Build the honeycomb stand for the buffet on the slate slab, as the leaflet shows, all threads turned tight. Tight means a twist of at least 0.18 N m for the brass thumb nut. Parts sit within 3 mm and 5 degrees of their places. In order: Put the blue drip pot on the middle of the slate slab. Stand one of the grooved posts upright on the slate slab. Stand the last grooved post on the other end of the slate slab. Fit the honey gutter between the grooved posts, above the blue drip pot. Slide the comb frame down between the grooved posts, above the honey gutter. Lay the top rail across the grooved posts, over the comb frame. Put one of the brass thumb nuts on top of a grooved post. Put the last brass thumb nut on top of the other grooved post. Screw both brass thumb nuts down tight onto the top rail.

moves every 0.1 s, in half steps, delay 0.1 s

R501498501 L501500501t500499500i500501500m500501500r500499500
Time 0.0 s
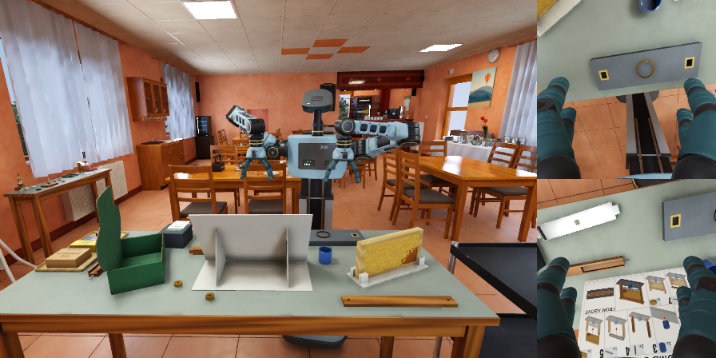C514 R488568538500600500599500483112t519434631i519566631m481566631r481434631e458502608 L579569522500600500401500517112t519566631i519434631m481434631r481566631e653525539

L497506494500502500500t500488500i500512500m500512500r500488500
L490520485500506500500
L478544468500512500500t500489500i500511500m500511500r500489500
R500500503 L466572451500516500500t500489500i500511500m500511500r500489500
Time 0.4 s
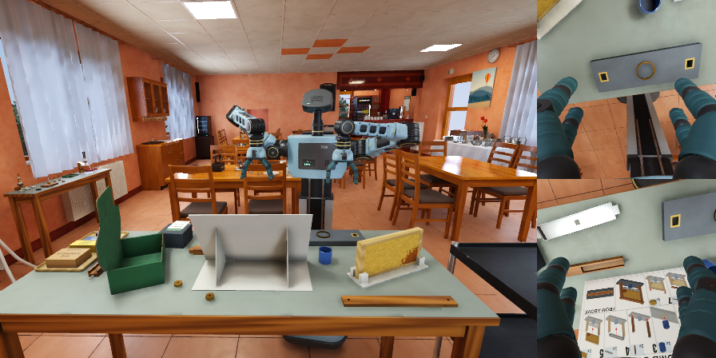C514 R488568538500600500599500483112t519434631i519566631m481566631r481434631e458502608 L578570520500600500402500519095t519555631i519444631m481444631r481556631e652525539

L457598437499522501500t500489500i500511500m500511500r500489500
L453616431499524501500t500489500i500511500m500511500r500489500
L453626428497526500500t500490500i500511500m500511500r500489500
L451628426497526500500t500496500i500504500m500504500r500496500
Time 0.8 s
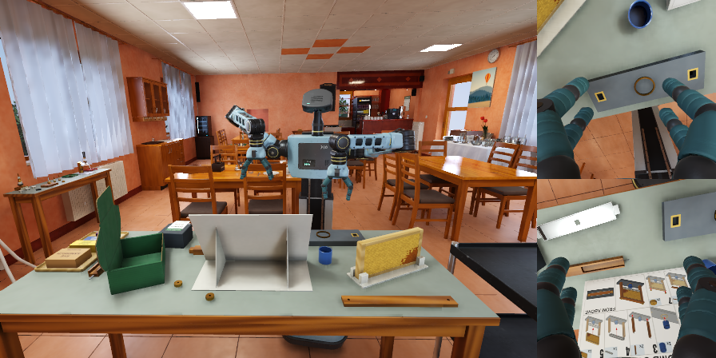C514 R488569538500600500599500483112t519434631i519566631m481566631r481434631e458502608 L571586510500600501405500530071t519543631i519456631m481456631r481544631e645532534

L453630428497526500500t500496500i500504500m500504500r500496500
L453628428499524501500t500500499i500500499m500500499r500499500
L459622436497522503500t500494499i500509499m500509499r500491499
L468610450496518502500t500499500i500503500m500503500r500497500
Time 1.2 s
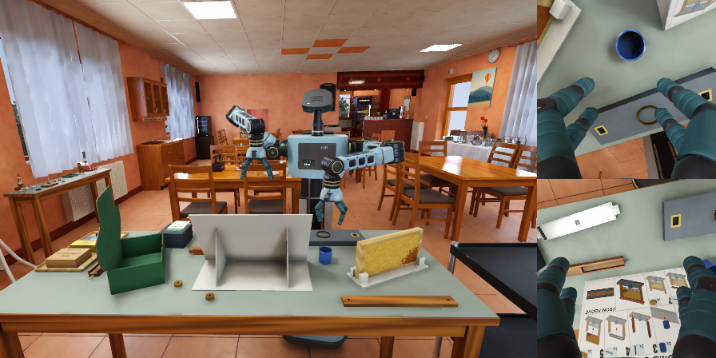C514 R488568538500600500599500483112t519434631i519566631m481566631r481434631e458502608 L562610496501600502410500545060t519538631i519461631m481461631r481539631e630545529

L478590465496512502500t500493499i500510499m500510499r500490499
L487566479496508502500t500501500i500499500m500499500r500501500
L493542487
L497522494
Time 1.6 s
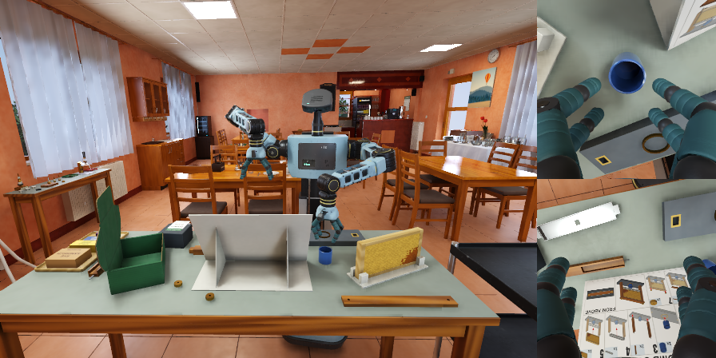C514 R487568538500600500599500483112t519434631i519566631m481566631r481434631e458502608 L559622492500600501413500550054t519535631i519465631m481465631r481535631e624551528

hold
hold
hold
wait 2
L503498503
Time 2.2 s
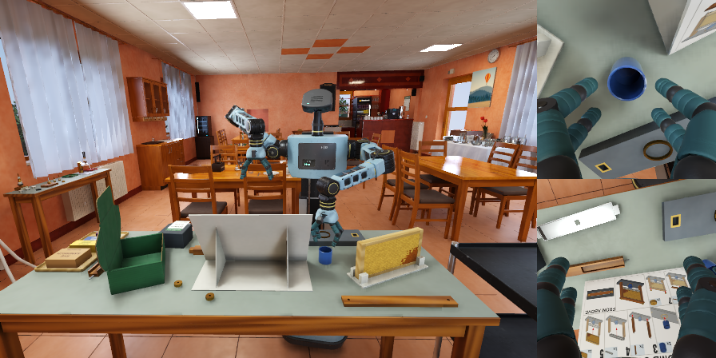C514 R487568538500600500599500483112t519434631i519566631m481566631r481434631e458502608 L558624491500600500413500550057t519536631i519463631m481463631r481537631e624552529

L504496504
hold
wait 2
L501502501
L501512501
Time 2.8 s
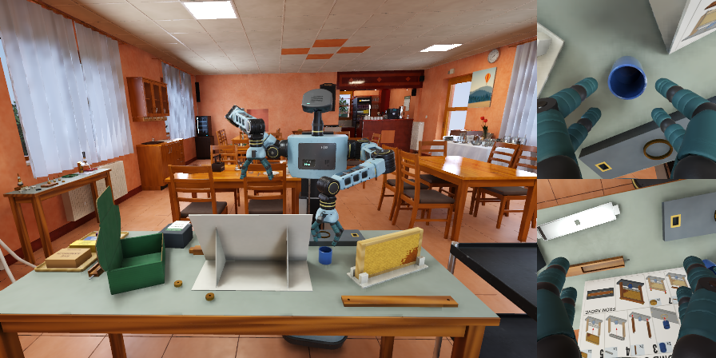C514 R488568538500600500599500483112t519434631i519566631m481566631r481434631e458502608 L559623491500600500413500550057t519536631i519463631m481463631r481537631e624552529

L501526501
L500540500500502500500e483514500
L500550500
L499554501
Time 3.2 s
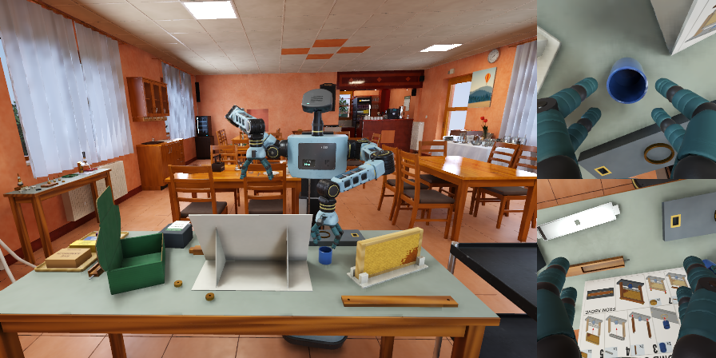C514 R488568538500600500599500483112t519434631i519566631m481566631r481434631e458502608 L559628491500600500414500550057t519536631i519463631m481463631r481537631e622554529

L501554501500500500500
L501546501
L503536503
hold
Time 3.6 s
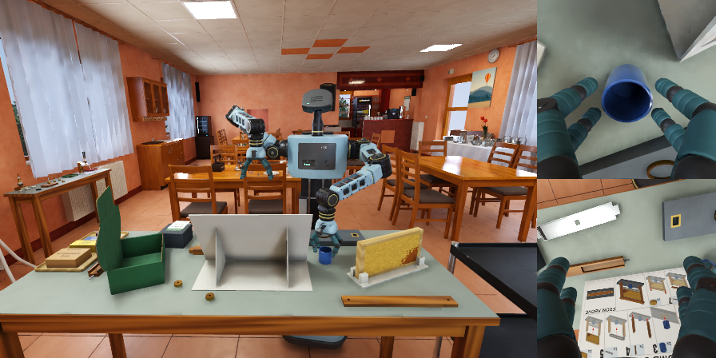C514 R487568538500600500599500483112t519434631i519566631m481566631r481434631e458502608 L558636491500600500414500551057t519536631i519463631m481463631r481537631e621557529

L503510503
hold
L501500501t500494500i500506500m500506500r500494500
Lt500488500i500512500m500512500r500488500
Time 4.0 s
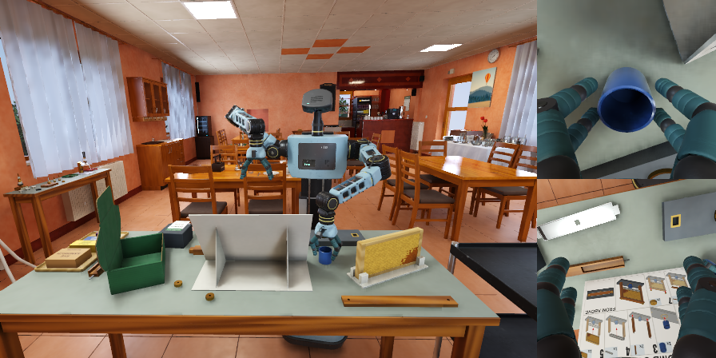C514 R487568538500600500599500483112t519434631i519566631m481566631r481434631e458502608 L558638491500600500414500551057t519536631i519463631m481463631r481537631e620559529

Lt500488500i500512500m500512500r500488500
Lt500488500i500512500m500512500r500488500
Lt500498499i500504499m500504499r500497499
Lt500493497i500513496m500513496r500489496
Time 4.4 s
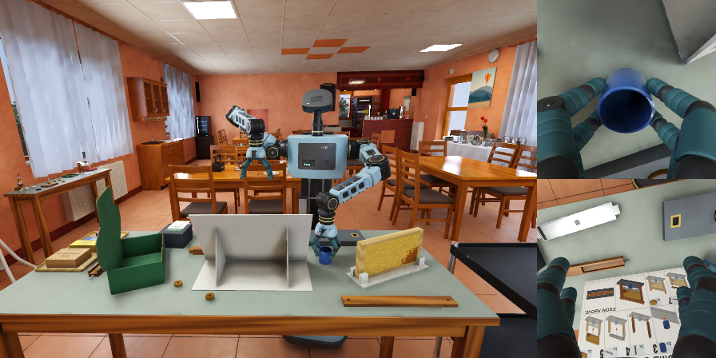C514 R487568538500600500599500483112t519434631i519566631m481566631r481434631e458502608 L558638491500600500414500551038t519526631i519472632m481472632r481526632e620559529

Lt500487495i500522492m500522492r500480492
Lt500485495i500523492m500523492r500478492
Lt500491498i500514496m500514496r500487496
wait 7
L503496503
L503482503
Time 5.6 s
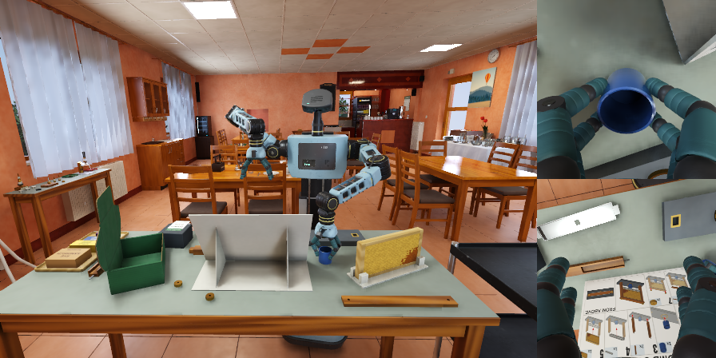C514 R487569538500600500599500483112t519434631i519566631m481566631r481434631e458502608 L558639491500600500414500551036t519526630i519474631m481474630r481526630e620559529

L501466501
L501450501
L501442501
L501444501t499489497i500517495m500516495r500484495
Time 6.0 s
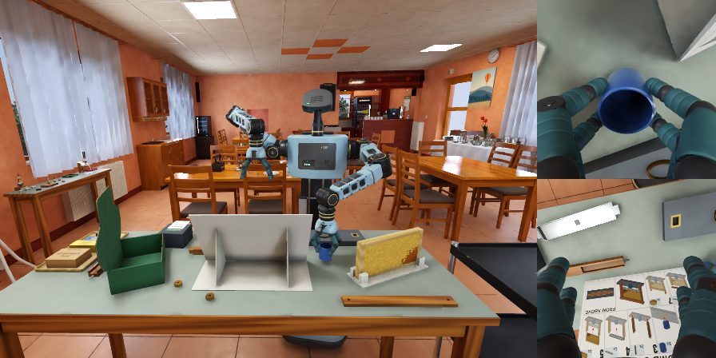C514 R487569538500600500599500483112t519434631i519566631m481566631r481434631e458502608 L558633491500600500414500550036t519526630i519474631m481474630r481526630e621557529

L503454503t499488497i500519494m500519494r500481494
L503470503t499486496i500521493m500521493r500479493
hold
L501492501t500486496
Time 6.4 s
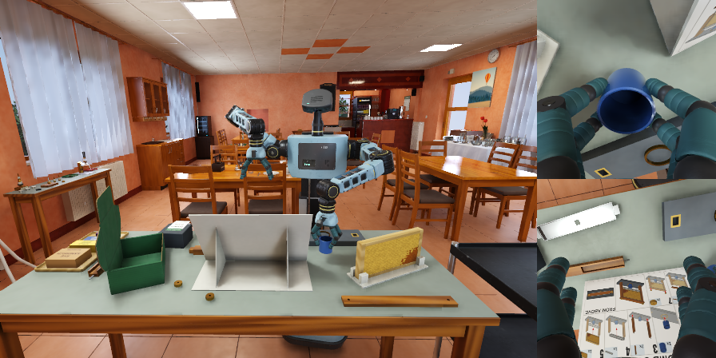C514 R487568538500600500599500483112t519434631i519566631m481566631r481434631e458503608 L558626491500600500414500551035t519526630i519474630m481474630r481525630e623553529

hold
hold
hold
L506494520500492500500
L508490541500484500500
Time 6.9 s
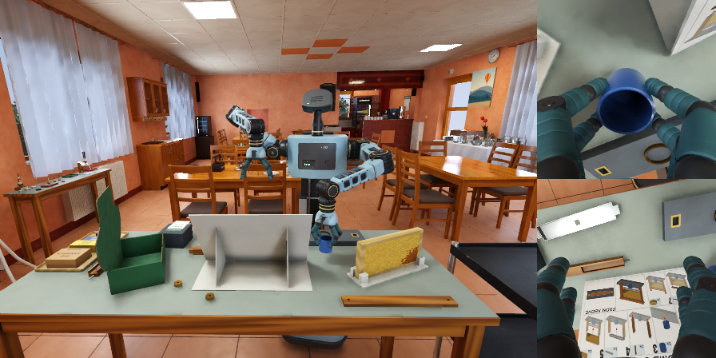C514 R487569538500600500599500483112t519434631i519566631m481566631r481434631e458502608 L558626491500600500414500550035t519526630i519474630m481474630r481525630e623552529

L513486576500470500500
L516484606500456500500
L521486632500446500500
L522488645503438500500
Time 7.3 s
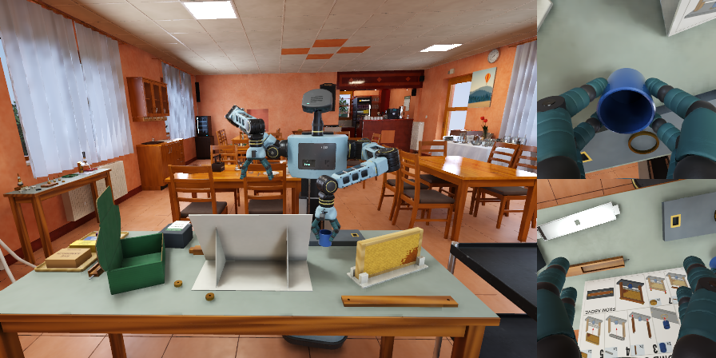C514 R487569538500600500599500483112t519434631i519566631m481566631r481434631e458503608 L560624503500600499406500534035t519526630i519474630m481474630r481525630e629550529

L524492649503438500500
L521498641503440500500
L519510620503450500500e517500502
L515522597504460498500e503504500
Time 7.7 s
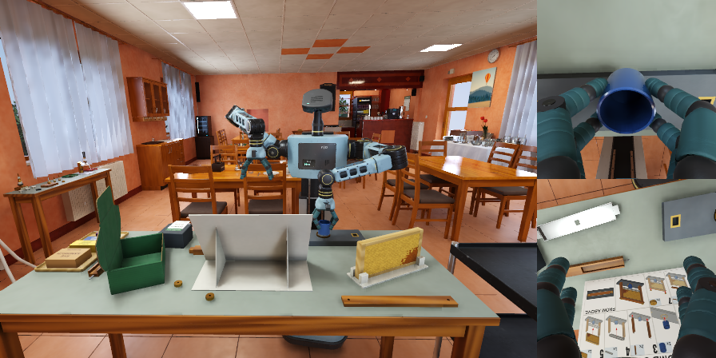C514 R488568538500600500599500483112t519434631i519566631m481566631r481434631e458503608 L563623526500600499400500501035t519526630i519474630m481474630r481525630e637548530

L512528569504472498500
L508526549503480500500
L505518530
hold
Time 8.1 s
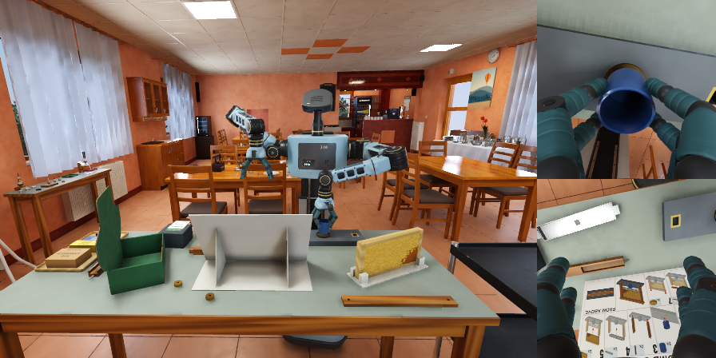C514 R487569538500600500599500483112t519434631i519566631m481566631r481434631e458502608 L565628538500600501401500484035t519526630i519474630m481474630r481525630e637549530

hold
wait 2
L501500501
L503504503
L503508503
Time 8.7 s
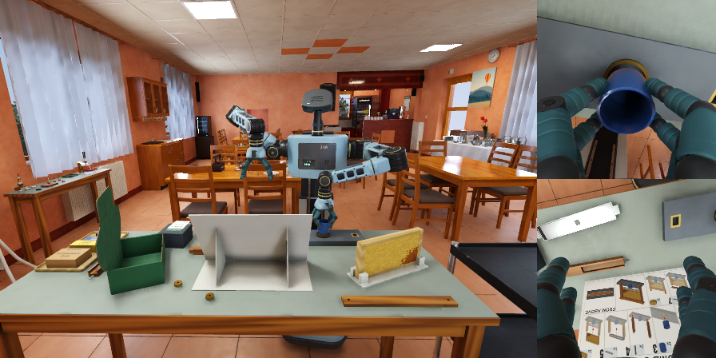C514 R488568538500600500599500483112t519434631i519566631m481566631r481434631e458502608 L565628539500600501401500483035t519526630i519474630m481474630r481525630e637550530

L503512503i501522493m501521493r501480494
L501514501
L501514501
L503514503499500499500
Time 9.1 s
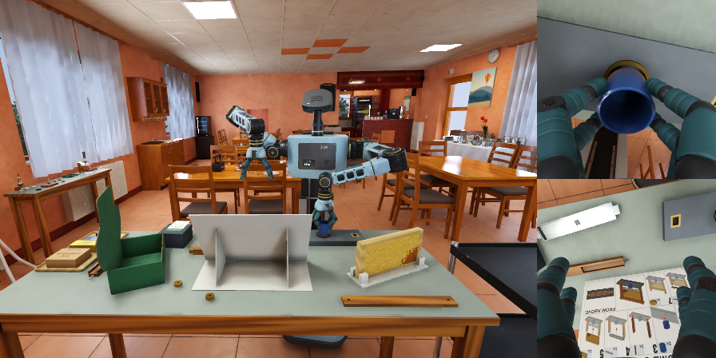C514 R488568538500600500599500483112t519434631i519566631m481566631r481434631e458502608 L565630539500600501401500483035t519526630i519474630m481474630r481525630e637551530

L503512503
L501512501
L501508501
hold
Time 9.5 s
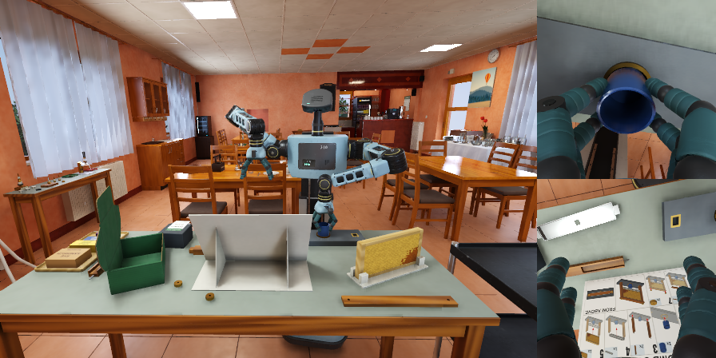C514 R488568538500600500599500483112t519434631i519566631m481566631r481434631e458502608 L565632539501600501401501483035t519526630i519474630m481474630r481525630e636552530

L501498501
hold
Li501522493m501521493r501480494
Li501522493m501521493r501480494
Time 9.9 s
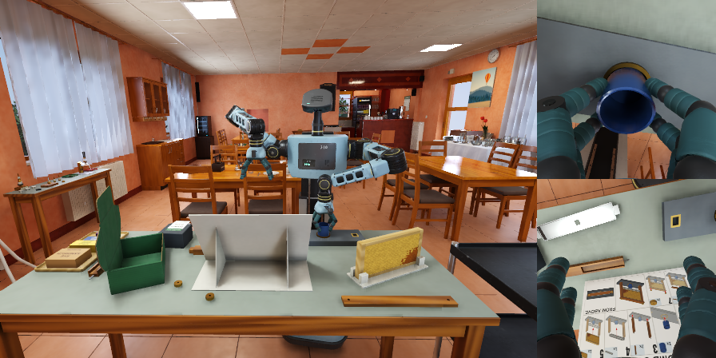C514 R488568538500600500599500483112t519434631i519566631m481566631r481434631e458502608 L565632539501600501401501483035t519526630i519474630m481474630r481525630e636552530

Li501522493m501521493r501480494
Li501522493m501521493r501480494
L501500501t500493499i501512497m501512497r501489497
Lt500499500i500501500m500501500r500499500
Lt500502500i500498500m500498500r500502500
Lt500504500i500496500m500496500r500504500
Lt500507500i500493500m500493500r500508500
Lt499509500i500492500m500492500r500509500
Lt499506500i500494500r500506500
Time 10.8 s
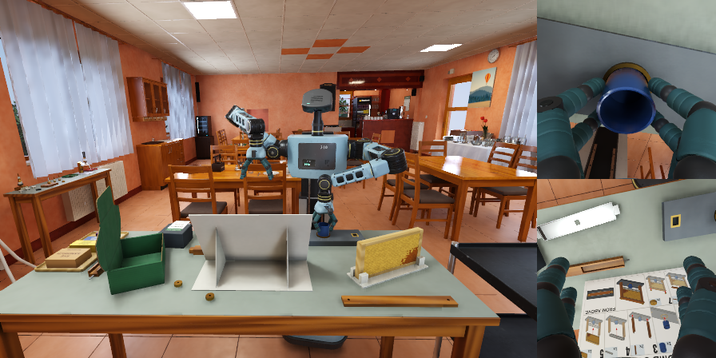C514 R488568538500600500599500483112t519434631i519566631m481566631r481434631e458502608 L565632539501600501401501483044t519530630i519470631m481470631r481529631e636552530

Li500497500m500497500
Lt500500501
L501498501
L501492501
L501478501
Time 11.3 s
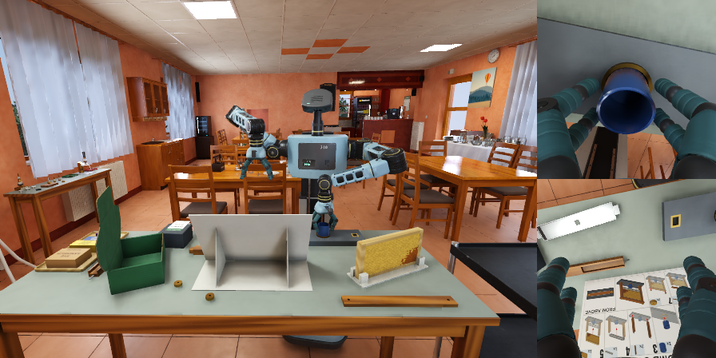C514 R488568538500600500599500483112t519434631i519566631m481566631r481434631e458502608 L565632539501600501401501483055t518536631i519465631m481465631r481535631e636552530

L501462501
L501446501
L503442503
L501448501
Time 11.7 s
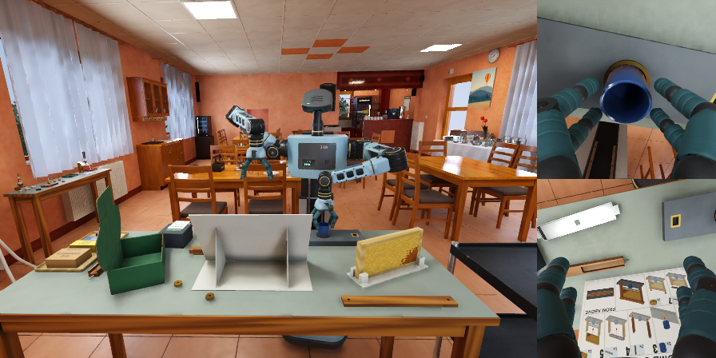C514 R488569538500600500599500483112t519434631i519566631m481566631r481434631e458502608 L565627539501600501401501483055t519536631i519465631m481465631r481535631e637549530

L503462503
hold
L501490501
hold
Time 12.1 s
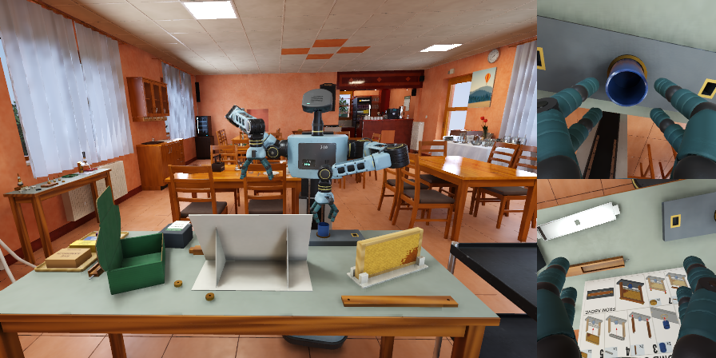C514 R488568538500600500599500483112t519434631i519566631m481566631r481434631e458502608 L565620539501600500401501483055t519536631i519465631m481465631r481535631e638546530

hold
hold
R503496503 L503496503
R503484503e500484497 L503484503e500484500
R501466501e500466497 L501466501e500466500
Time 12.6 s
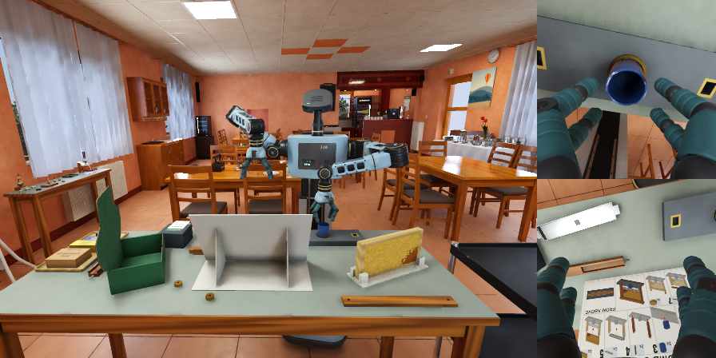C514 R488568538500600500599500483112t519434631i519566631m481566631r481434631e458502608 L565620539501600501401501483055t519536631i519465631m481465631r481535631e638546530

R501448501e501450499 L501448501e500448500
R501434501e503444500 L501436501e501442501
R503434503e503444500 L503436503e501442501
R503440503e501446499 L501440501e501446501
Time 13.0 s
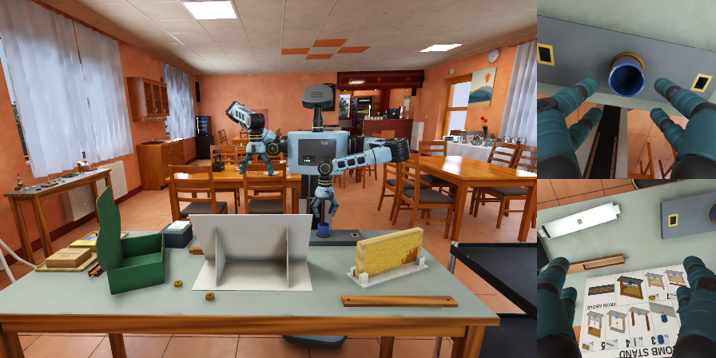C514 R487561538500600500599500483112t519434631i519566631m481566631r481434631e458496608 L565613539501600501401501483055t519536631i519465631m481465631r481535631e638539530

R503446503e500446497 L501444501e500446500
R501450501e500446497 L501450501e500448500
R501460501e498450496 L501460501e499454499
hold
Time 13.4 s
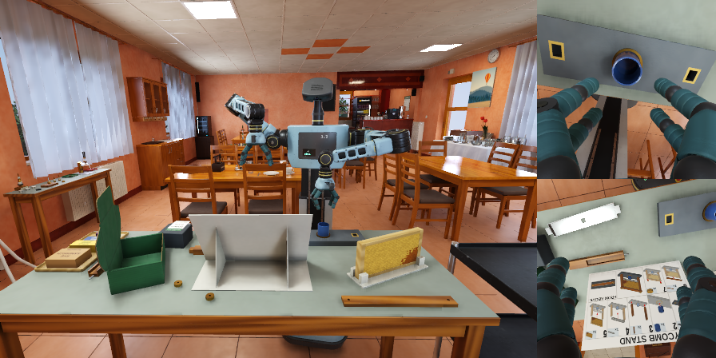C514 R488552538500600500599500483112t519434631i519566631m481566631r481434631e458487608 L565603539501600501401501483055t519536631i519465631m481465631r481535631e638530530

hold
hold
hold
hold
B500498501
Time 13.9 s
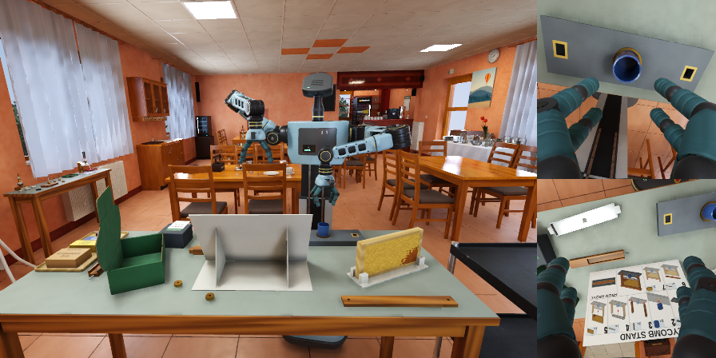C514 R487549538500600500599500483112t519434631i519566631m481566631r481434631e458483608 L565600539501600501401501483055t519536631i519465631m481465631r481535631e638526530

B500495502
B500490504
B499485507
R496500504 B499479509
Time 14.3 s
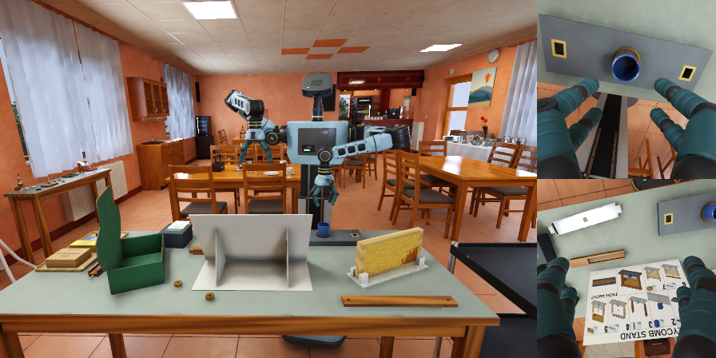C514 R487549538500600500599500484112t519434631i519566631m481566631r481434631e456483608 L564600539500600501401500483055t519536631i519465631m481465631r481535631e637526531

B499475511
B499470513
B499466515
B499462517
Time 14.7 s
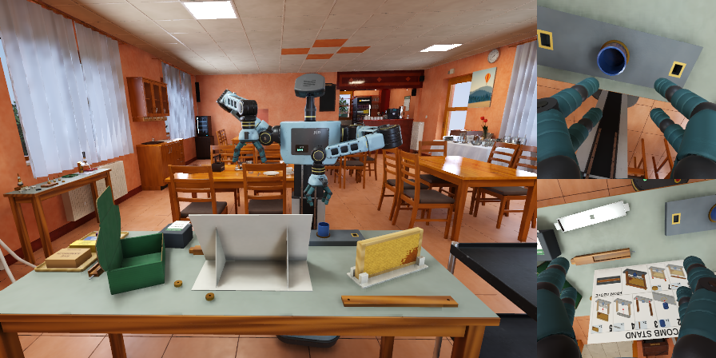C514 R479549537500600500599500487112t519434631i519566631m481566631r481434631e446483606 L556600541500600501402501480055t519536631i519465631m481465631r481535631e629526535

B499458518
B499454520
B499451521
B499448523
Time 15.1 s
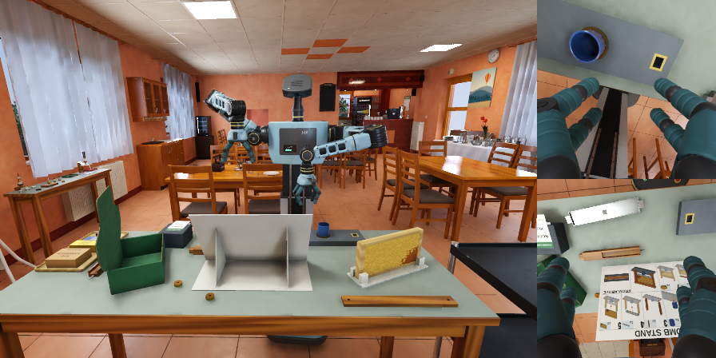C514 R466549536500600500600500493112t519434631i519566631m481566631r481434631e429483603 L543600544500600501403501474055t519536631i519465631m481465631r481535631e616526542

B499445524
B499442525
B499440526
B499438527
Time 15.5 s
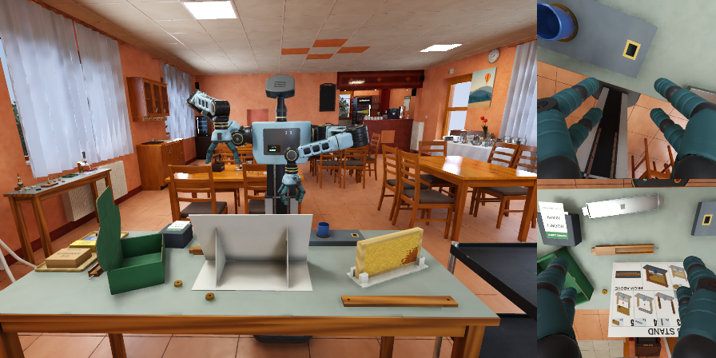C514 R446549532500600500600500501112t519434631i519566631m481566631r481434631e402483595 L523600546500600501406501466055t519536631i519465631m481465631r481535631e593526552

B499437528
B499436528
B499435528
B500434529
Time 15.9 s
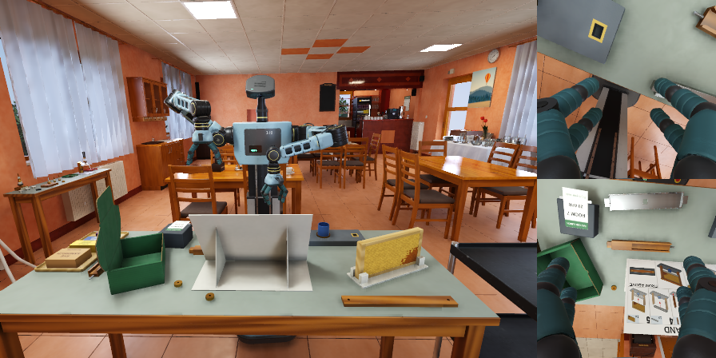C514 R429549527500600500600500508112t519434631i519566631m481566631r481434631e383483588 L504600547500600501409501459055t519536631i519465631m481465631r481535631e577526557

B500434529
B499434529
B499435528
B499436528
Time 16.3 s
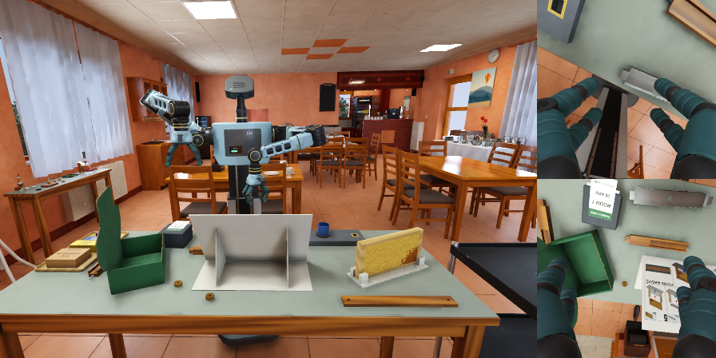C514 R410549520500600500599500517112t519434631i519566631m481566631r481434631e359483576 L483600546500600501413501451055t519536631i519465631m481465631r481535631e555526563

B499438527
B499440527
B499442526
B499444524
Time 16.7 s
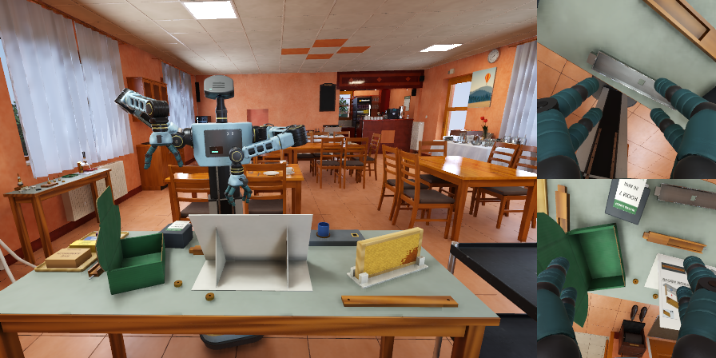C514 R392549512500600500597500525112t519434631i519566631m481566631r481434631e336483563 L462600544500600501417501444055t519536631i519465631m481465631r481535631e533526566

R503498503 B499446523
B499450522
B499453520
B499457518
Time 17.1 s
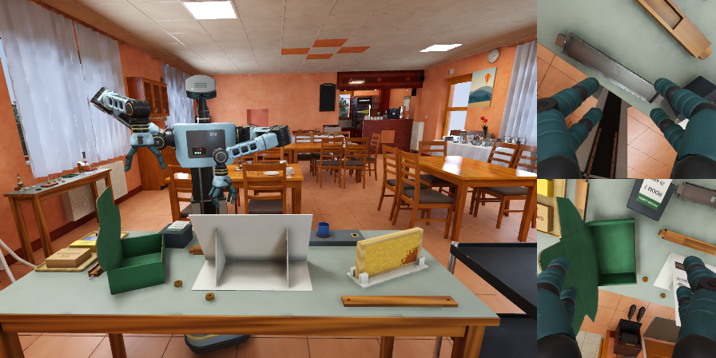C514 R377549503500600500595500532112t519434631i519566631m481566631r481434631e318483550 L445600541500600501421501438055t519536631i519465631m481465631r481535631e514526568

B499461517
B499465516
B499469514
B499474511
